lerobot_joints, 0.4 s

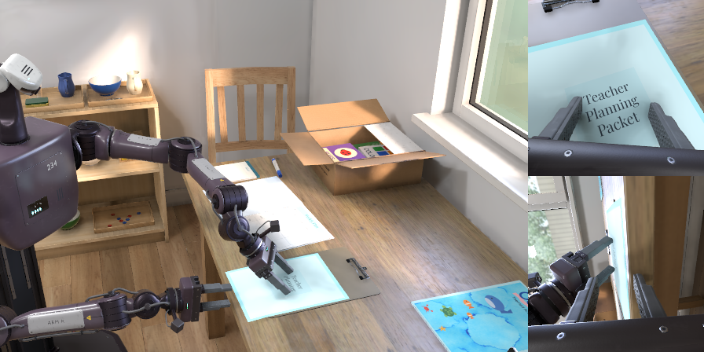R joints 27 15 -41 85 -14 -8 -60, 641 89 19, 68 72 -12, -8 -8 -99, 41. L joints 83 27 -84 63 -60 -41 -45, 749 226 19, 63 26 -73, 38 -92 0, 79. Torso joints 528. Camera 1339 -985 1056, -42 77 -47, 88 48 0
{"right_j1.pos": 27.4, "right_j2.pos": 14.7, "right_j3.pos": -41.3, "right_j4.pos": 85.4, "right_j5.pos": -13.8, "right_j6.pos": -8.3, "right_j7.pos": -60.3, "right_grip.pos": 38, "left_j1.pos": 82.8, "left_j2.pos": 27.4, "left_j3.pos": -84.2, "left_j4.pos": 62.6, "left_j5.pos": -59.8, "left_j6.pos": -41.0, "left_j7.pos": -45.4, "left_grip.pos": 72, "t1.pos": 528.1}

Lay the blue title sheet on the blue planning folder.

{"right_j1.pos": 24.7, "right_j2.pos": 14.1, "right_j3.pos": -42.5, "right_j4.pos": 83.2, "right_j5.pos": -10.2, "right_j6.pos": -0.6, "right_j7.pos": -63.8, "right_grip.pos": 38, "left_j1.pos": 81.3, "left_j2.pos": 26.9, "left_j3.pos": -82.8, "left_j4.pos": 68.8, "left_j5.pos": -65.5, "left_j6.pos": -44.8, "left_j7.pos": -38.1, "left_grip.pos": 72, "t1.pos": 527.8}
